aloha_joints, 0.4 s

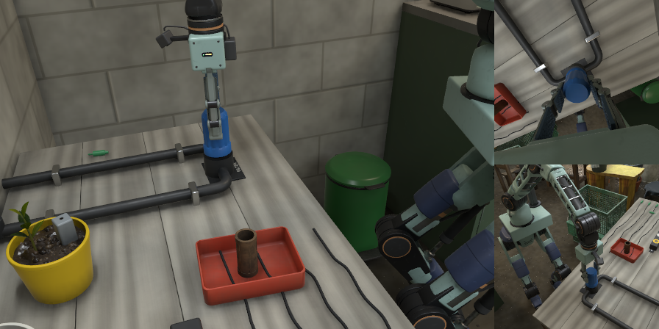R joints -25 44 -28 75 21 66 169, 614 83 117, -1 0 -100, 10 -100 0, 51. Torso joints 281. Base. Camera 500 890 497, 6 -86 -51, -100 -4 -5
[-0.434, 0.771, -0.489, 1.316, 0.368, 1.150, 2.955, 0.37, 0.281, 0.000, 0.000, 0.000]

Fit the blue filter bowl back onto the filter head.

[-0.434, 0.772, -0.490, 1.315, 0.369, 1.150, 2.965, 0.46, 0.281, 0.000, 0.000, 0.000]
